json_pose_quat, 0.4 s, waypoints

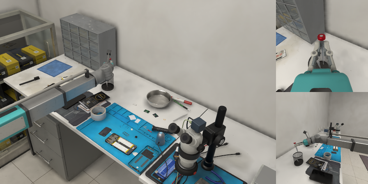R 671 759 186, 11 97 -20, 99 -11 -3, 6. Camera 683 -737 1016, 9 81 -58, 100 -9 3
{"arm": {"position": [0.671, 0.759, 0.186], "rotation": [0.429, -0.584, -0.510, -0.464], "gripper": 0.006}}

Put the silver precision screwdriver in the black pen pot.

{"arm": {"position": [0.671, 0.758, 0.141], "rotation": [0.433, -0.580, -0.506, -0.469], "gripper": 0.000}}
